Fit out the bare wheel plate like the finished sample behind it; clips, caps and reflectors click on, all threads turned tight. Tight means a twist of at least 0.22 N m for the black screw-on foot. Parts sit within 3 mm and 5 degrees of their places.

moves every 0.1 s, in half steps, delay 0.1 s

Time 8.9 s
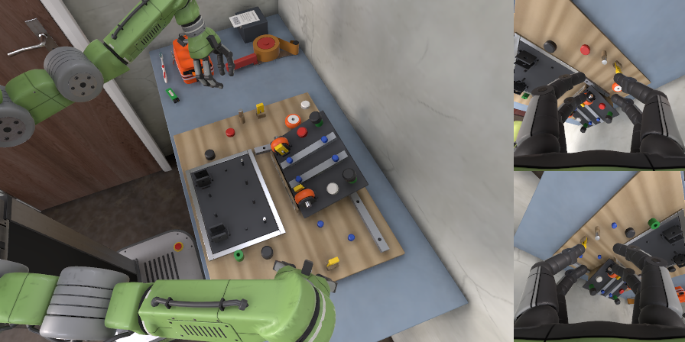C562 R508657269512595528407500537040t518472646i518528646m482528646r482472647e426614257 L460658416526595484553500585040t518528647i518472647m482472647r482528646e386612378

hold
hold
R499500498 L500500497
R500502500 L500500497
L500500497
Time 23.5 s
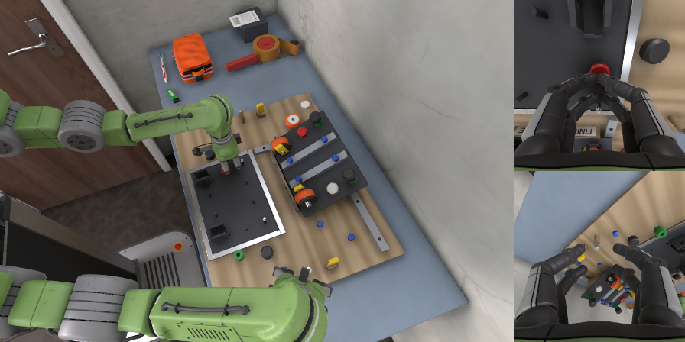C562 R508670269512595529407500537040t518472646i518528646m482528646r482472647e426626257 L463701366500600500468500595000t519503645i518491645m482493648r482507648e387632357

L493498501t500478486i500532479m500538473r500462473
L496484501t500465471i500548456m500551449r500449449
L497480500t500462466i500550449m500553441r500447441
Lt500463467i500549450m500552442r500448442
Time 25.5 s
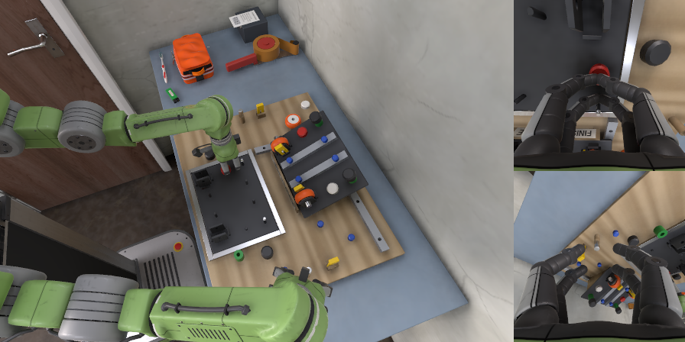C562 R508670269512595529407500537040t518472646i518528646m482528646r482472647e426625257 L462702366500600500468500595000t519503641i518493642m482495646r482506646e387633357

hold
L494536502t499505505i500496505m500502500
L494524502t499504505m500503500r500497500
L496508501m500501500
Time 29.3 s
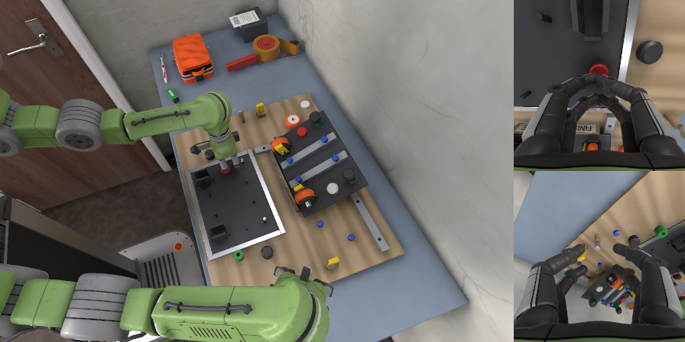C562 R509670269512595528407500537040t518472646i518528646m482528646r482472647e426625257 L462698366500600500468500595000t519500643i518492644m482495646r482504646e385631356

Lt500469473i500548455m500551447r500451448
L498500501t500473478i500543464m500546457r500455457
L498506501t500479484i500536473m500540466r500461467
L500512500t500484488i500529481m500533475r500468475
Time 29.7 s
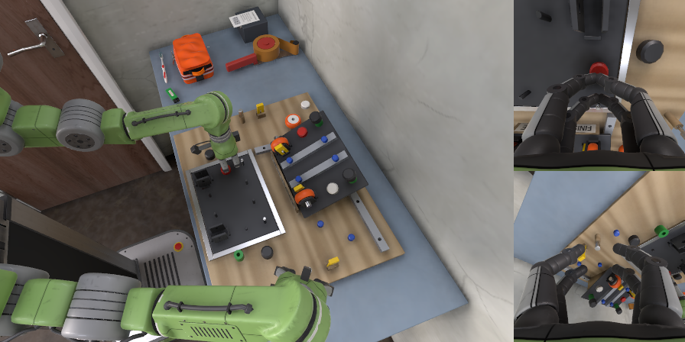C562 R509670269512595528407500537040t518472646i518528646m482528646r482472647e426625257 L462698366500600500468500595000t519501643i518492644m482495646r482504646e385631356

L498518501t500490493i500520488m500525483r500476483
L498520501t500496496i500510494m500516490r500485490
L496522501t500503500i500500499m500506497r500495497
L496524501t500497498i500507497m500513493r500487493
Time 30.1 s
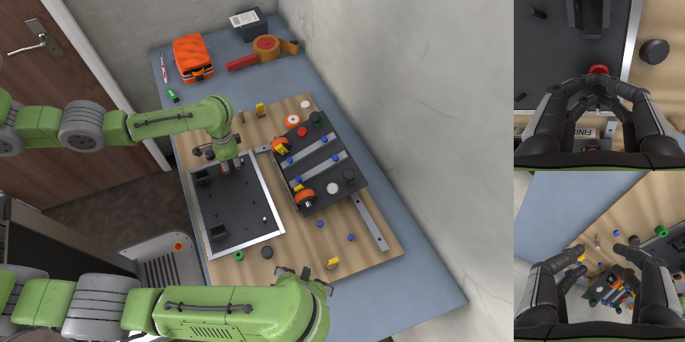C562 R509670269512595528407500537040t518472646i518528646m482528646r482472647e426625257 L462701366500600500468500595000t519504642i518493643m482495645r482505645e386633356

L496532501t500480488i500529482m500535474r500465474
L494538499t500468475i500544461m500549450r500451450
L494540499t499466473i500546457m500550446r500450446
Li500546458r500450447
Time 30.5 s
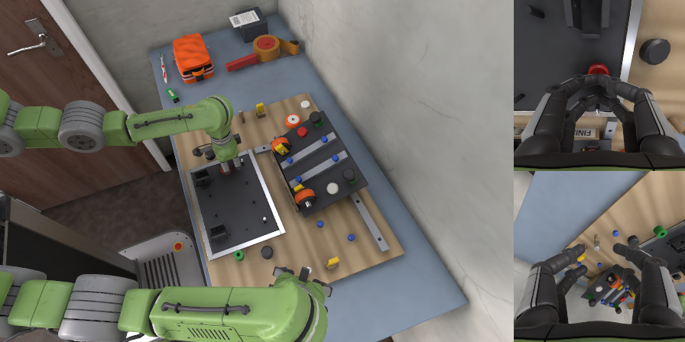C562 R508669269512595529407500537040t518472646i518528646m482528646r482472647e426625257 L463702366501600501468500595000t519502640i518493641m482496644r482504644e387633357

L493538498t499467475i500546459m500550447r500450448
Lm500551447
Li500547460r500449448
hold
L493536498
L496522498t500466476m500552447
L496506498
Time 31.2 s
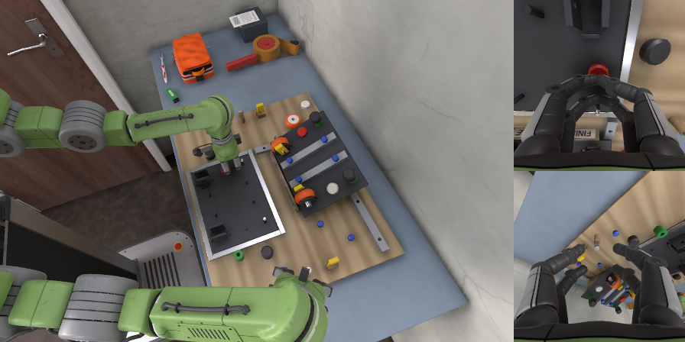C562 R508669269512595529407500537040t518472646i518528646m482528646r482472647e426625257 L463702366500600500468500595000t519502640i518493641m482496644r482504644e387633357

R503500503 L496490498t500466475i500547459
L496478498t499466473i500548457
L499478498i500549454
Lt500507504i500497503m500499502r500502502
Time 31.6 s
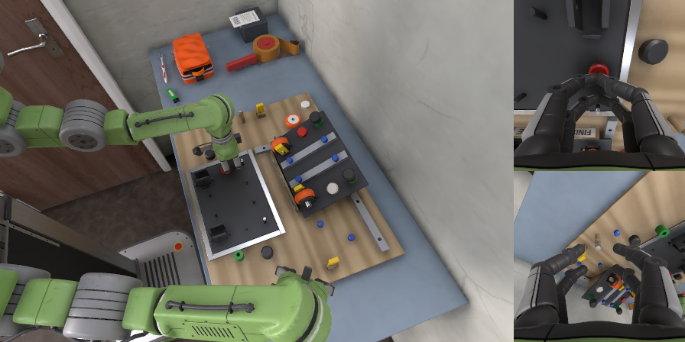C562 R509670269511595528407500537040t518472646i518528646m482528646r482472647e426625257 L463699366500600500468500595000t519501642i518492644m482495645r482504644e386632356

Lt500504504i500500503m500501502r500500502
Lt500502503i500501502m500501501
L498500501i500504500r500498500
L498498501i500505499m500505498r500496499
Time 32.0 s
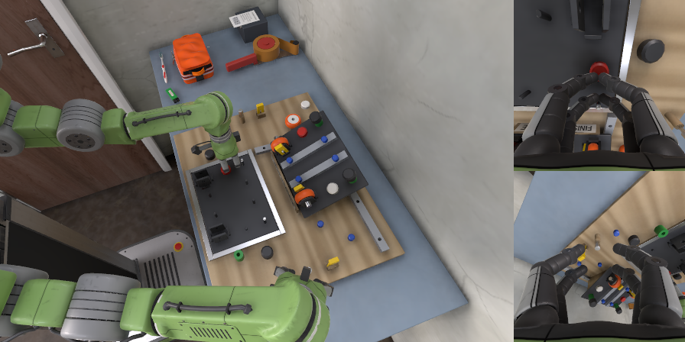C562 R509670269512595528407500537040t518472646i518528646m482528646r482472647e426625257 L463698366500600500468500595000t518505646i518491647m482493648r482507647e386632356

R497498500 L513476515502500493500t500502500i500501499m500501499r500500499
L531446537504500486500t500511500i500492499m500491499r500509499
L553440560506500479500t500518500i500484500m500483500r500517500
L567456574508500475500t500517500i500483500m500482500r500517500
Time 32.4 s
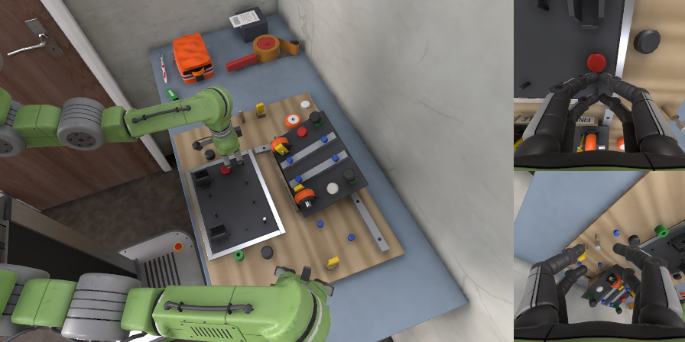C562 R509669269512595528407500537040t518472646i518528646m482528646r482472647e426625257 L467692371507600502468500595008t518512647i518489646m482490647r482511646e387630358

L575476583509500474500r500512500
L577486586509500474500
L577492586509500474500
L577494586509500474500
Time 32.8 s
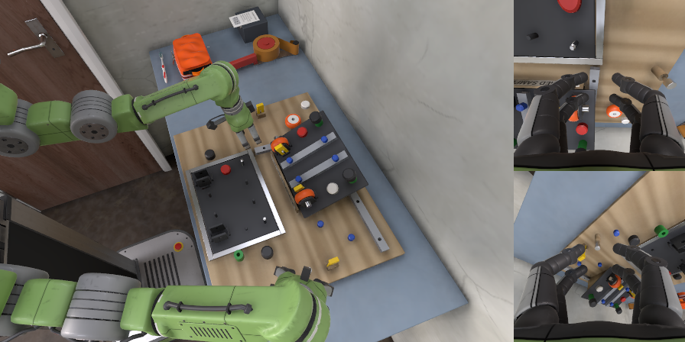C562 R509670269512595528407500537040t518472646i518528646m482528646r482472647e426625257 L483687387523597507468501595035t518526647i518475646m482475647r482525647e395630364

L576496585509500474500
L577498586509500474500
L579498585511498473500
L579498585511498473500
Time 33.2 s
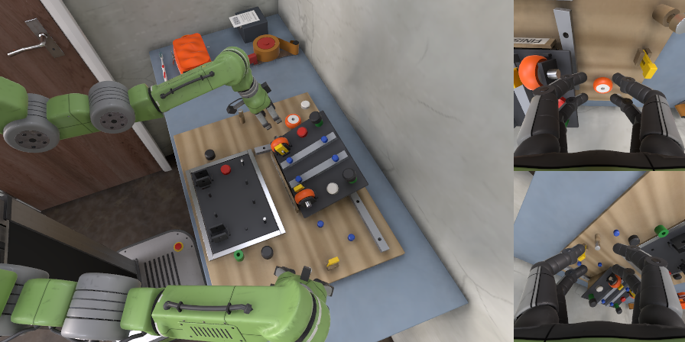C562 R509669269512595528407500537040t518472646i518528646m482528646r482472647e426625257 L500686405539591513468501595036t518526647i518474646m482474647r482526647e404630371

L576500585509500474500
L575500583509500474500
L553500560507500481500
L523500528
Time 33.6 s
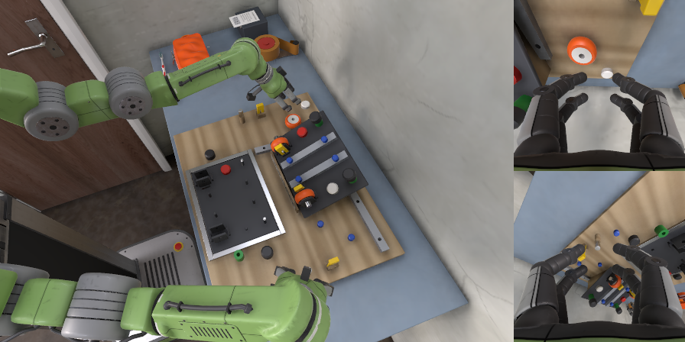C562 R509670269512595528407500537040t518472646i518528646m482528646r482472647e426625257 L515686420552583517468500595036t518526647i518474646m482474647r482526647e411628378

R497498500
hold
hold
hold
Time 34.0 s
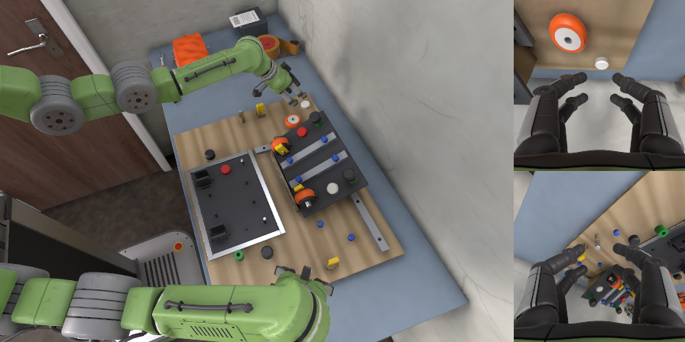C562 R509669269512595528407500537040t518472646i518528646m482528646r482472647e426625257 L518686424556581519468500595036t518526647i518474646m482474647r482526647e413627379

hold
L499500498
L499500498
hold
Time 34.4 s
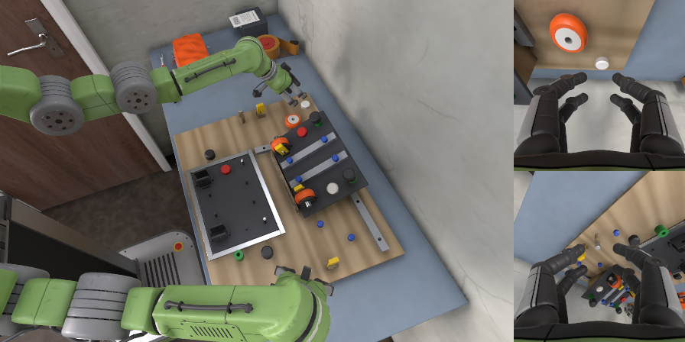C562 R509670269512595528407500537040t518472646i518528646m482528646r482472647e426625257 L518686424556581519468500595036t518526647i518474646m482474647r482526647e413627379

hold
B502500500
B509501500
B521503500
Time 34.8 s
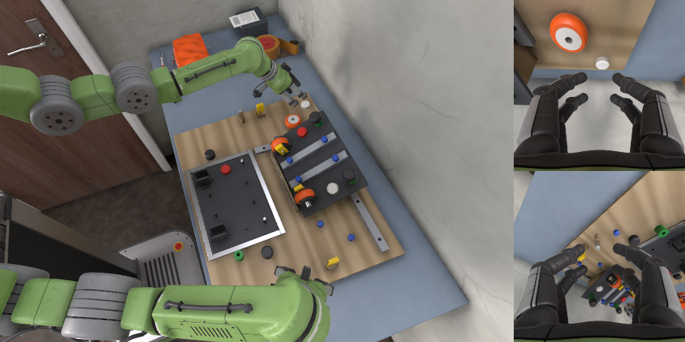C562 R509669269512595528407500537040t518472646i518528646m482528646r482472647e426625257 L519686423556581519468500595036t518526647i518474646m482474647r482526647e414627379

B531504499
B533504499
B526503500
B514502500
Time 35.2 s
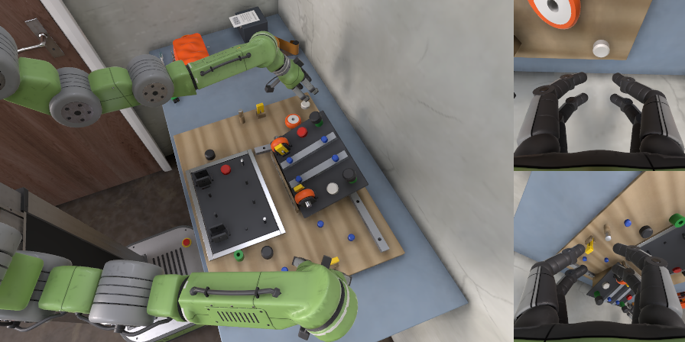C562 R522670276511595528407500538040t518472646i518528646m482528646r482472647e438625263 L532688430555581518468500595036t518526647i518474646m482474647r482526647e426627385

hold
hold
hold
hold
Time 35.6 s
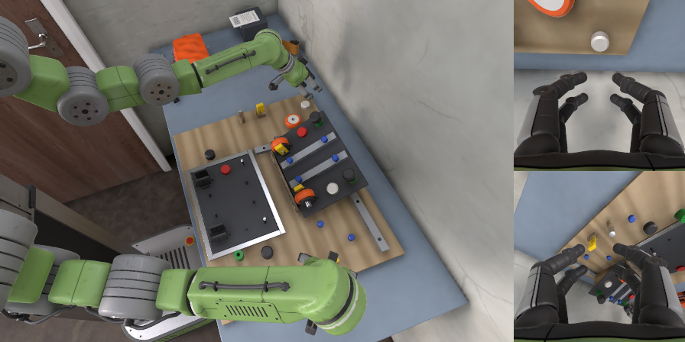C562 R520669275512595529407501538040t518472646i518528646m482528646r482472647e437625264 L530686429556581519468500595036t518526647i518474646m482474647r482526647e426627385

hold
hold
hold
hold
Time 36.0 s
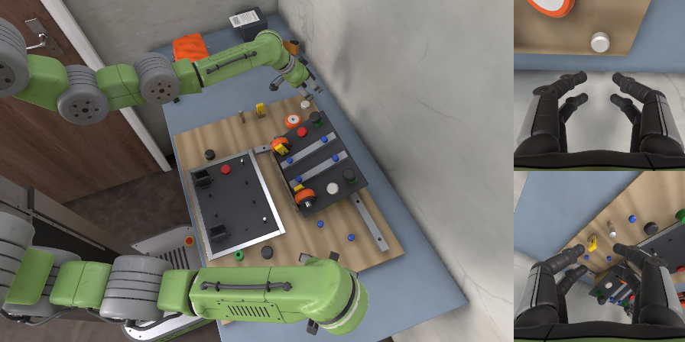C562 R522670276511595528407500538040t518472646i518528646m482528646r482472647e438625264 L532687430555581519468500595036t518526647i518474646m482474647r482526647e426627386

hold
hold
L496518498t500505500i500495500m500495500r500505500
L497538500
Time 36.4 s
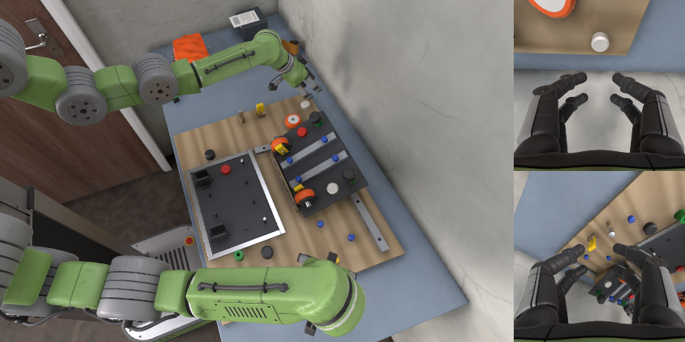C562 R521669275512595528407500538040t518472646i518528646m482528646r482472647e438625263 L531686429556581519468500595036t518526647i518474646m482474647r482526647e426627386

R501500502 L496550501
L496540501
L494524499
hold
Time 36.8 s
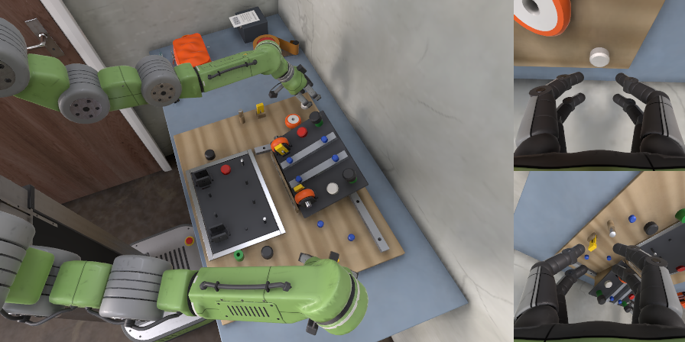C562 R521670275512595528407500538040t518472646i518528646m482528646r482472647e438625263 L531696430555581518468500595046t518531647i518469646m482469647r482531647e427629386

hold
hold
hold
hold
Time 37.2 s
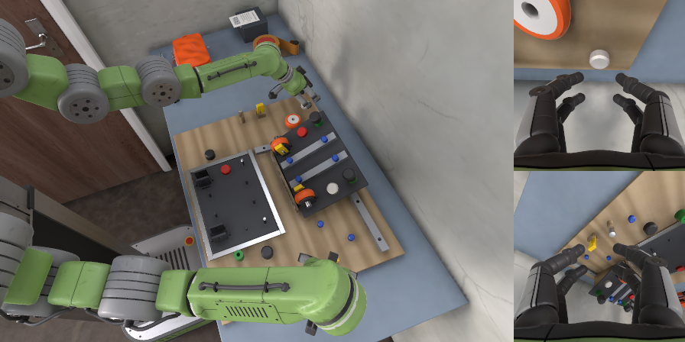C562 R521669275512595528407500538040t518472646i518528646m482528646r482472647e438625263 L531696429556581519468500595046t518531647i518469646m482469647r482531647e427629386

hold
hold
L496496501
hold
hold
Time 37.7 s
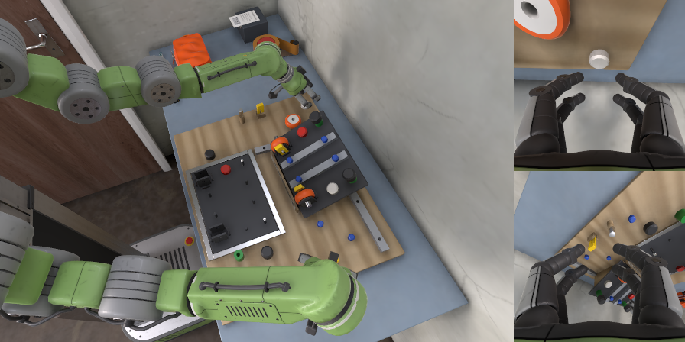C562 R521669275512595528407500538040t518472646i518528646m482528646r482472647e438625263 L530696430556581519468500595046t518531647i518469646m482469647r482531647e426629386

hold
L502512499t500499500m500501500r500499500
L503526500500498500500t500495499i500506499m500508498r500493499
L503530500t500497500i500502500m500503500r500498500
L500524500t500497499i500504499m500504499r500496499
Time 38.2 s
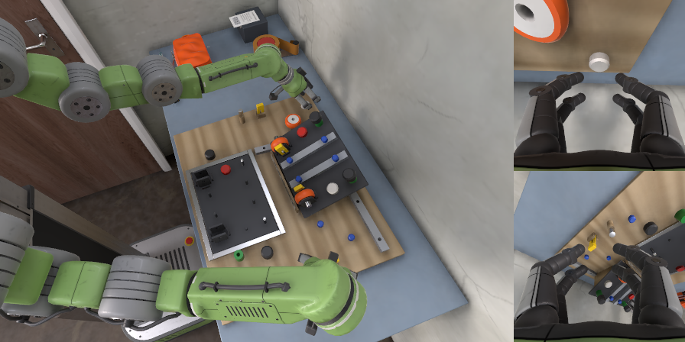C562 R521669275512595528407500538040t518472646i518528646m482528646r482472647e438625263 L531699430555581519468500595041t518528646i518472646m482473646r482528646e428629387

L499520498t500492498i500511498m500511497r500489497
L497516500t500499500i500501500m500499500r500500501
L496510498t500502501i500498501r500503501
Li500495502m500494502
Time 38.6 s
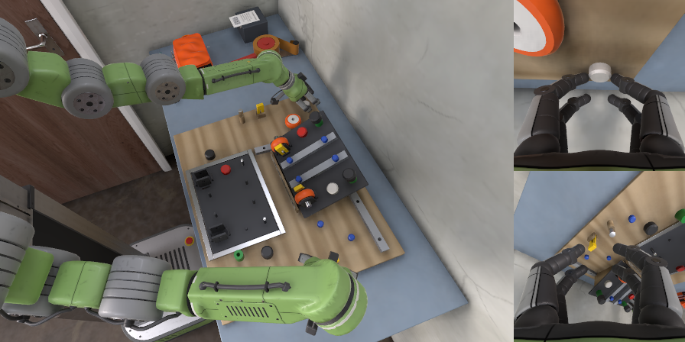C562 R521669275512595528407500538040t518472646i518528646m482528646r482472647e438625263 L532703430555581519468500595030t518523645i518478645m482479645r482522645e429629387

Lt500504502i500495502
Lt500499501i500500501m500502500r500497500
Lt500496500i500503501m500505500r500495500
Lt500495500i500504500
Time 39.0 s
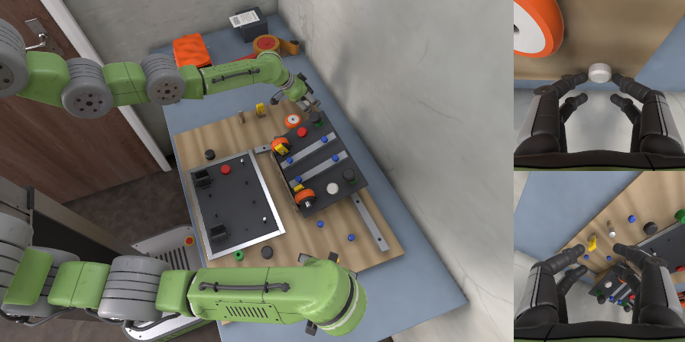C562 R521669275512595528407500538040t518472646i518528646m482528646r482472647e438625263 L531703430556581519468500595034t518525647i518475646m482474647r482525646e430629387

Lt500494500i500505500m500505500r500496500
Lt500495500i500505500m500505500r500496500
Lt500499500i500501500m500505500r500496500
Lm500505500r500496500
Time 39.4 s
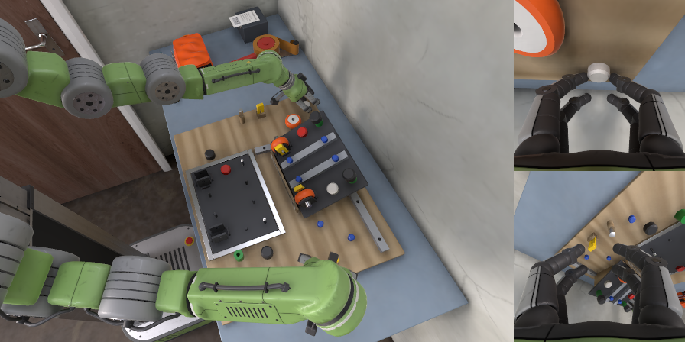C562 R521669275512595528407500538040t518472646i518528646m482528646r482472647e438625263 L532703430556581519468500595028t518521647i518476647m482480647r482520646e430629387

Lm500505500r500496500
Lm500505500r500496500
Lm500505500r500496500
Lm500505500r500496500
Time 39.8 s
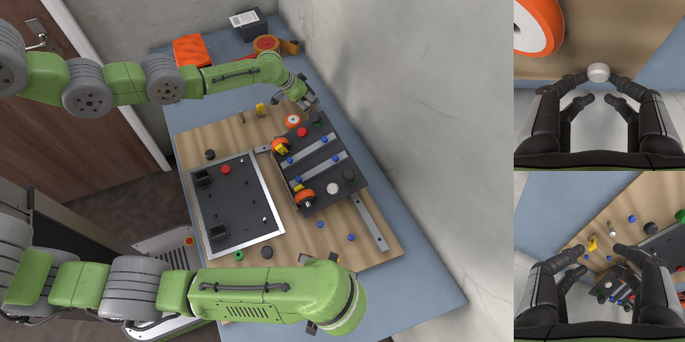C562 R521669275512595528407500538040t518472646i518528646m482528646r482472647e438625263 L532703430556581519468500595029t518521647i518476647m482486647r482515646e430629387

Lm500505500r500496500
Lm500505500r500495500
Lm500505500r500495500
Li500501500m500505500r500495500
